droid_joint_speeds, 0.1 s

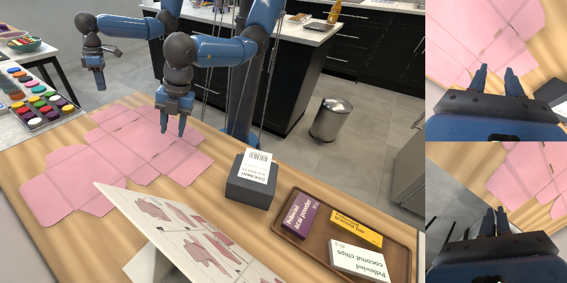R joints 11 17 86 7 -94 24, 569 -284 892, 18 9 -98, 54 82 18, 10. L joints -3 21 84 5 -95 37, 597 165 916, 17 -10 -98, -52 83 -17, 40. Torso joints 749. Base. Camera 890 534 1293, -59 -44 -68, -62 79 2

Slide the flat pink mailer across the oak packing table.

[-0.06, 0.02, -0.06, 0.09, 0.32, 0.73, 1.00, 0.10, 0.01, -0.09, 0.06, 0.36, 0.57, 0.57, 0.000, 0.000, 0.000, 0.00]
